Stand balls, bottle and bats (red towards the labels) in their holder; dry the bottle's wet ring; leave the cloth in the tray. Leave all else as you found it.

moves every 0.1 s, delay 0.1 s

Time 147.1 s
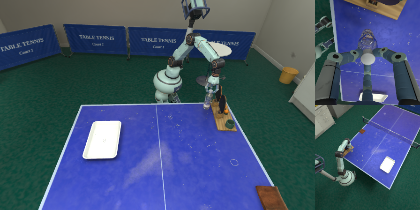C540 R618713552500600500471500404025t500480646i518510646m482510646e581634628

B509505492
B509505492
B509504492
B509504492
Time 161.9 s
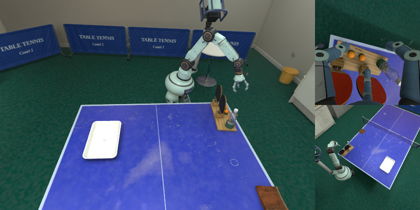C540 R697729583529593479486482403084t500450647i543525647m457525647e617626638

R501501500 B504510499
B505513499
B506516499
B507520499
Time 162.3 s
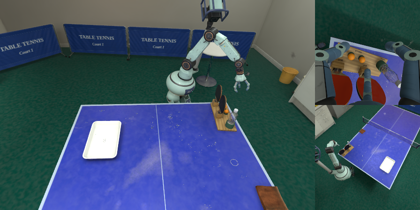C540 R700729584529593479486482403084t500450647i543525647m457525647e621626640

B508522499
B509525499
B509527499
B510530499
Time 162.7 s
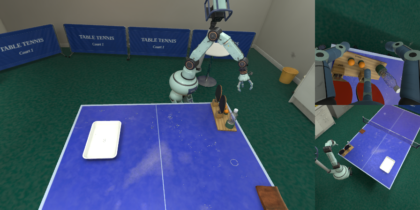C540 R710729587529593479486482403084t500450647i543525647m457525647e631626643

B511532498
R501500500 B512534498
B513535498
B513536498
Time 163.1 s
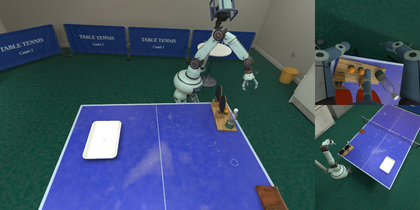C540 R723729591529593479485482403084t500450647i543525647m457525647e644626647

B513537498
B514539498
B514539498
B514539498
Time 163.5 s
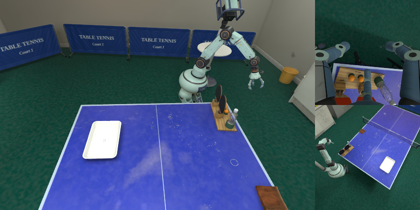C540 R739728595529593478484482403084t500450647i543525647m457525647e661626652

B514539498
B514538498
B514538498
B513537498
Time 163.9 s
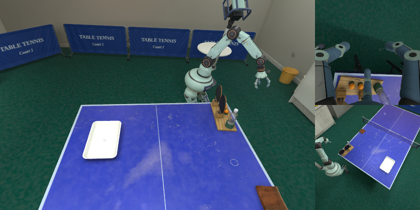C540 R756729600528593478484482403084t500450647i543525647m457525647e678626657

B512535498
B512534499
B511532499
B511530498
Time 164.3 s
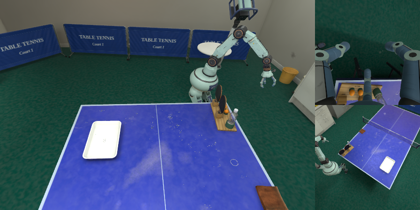C540 R772729604528593478483482403084t500450647i543525647m457525647e694626661

B510528498
B509526499
B508522499
B507519499
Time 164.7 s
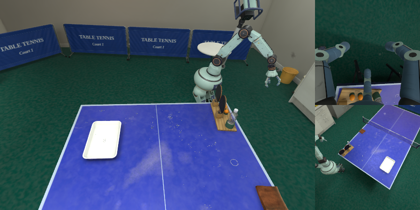C540 R784729607528593478483482403084t500450647i543525647m457525647e706626665

B506517499
B505514499
B504510499
B502507500
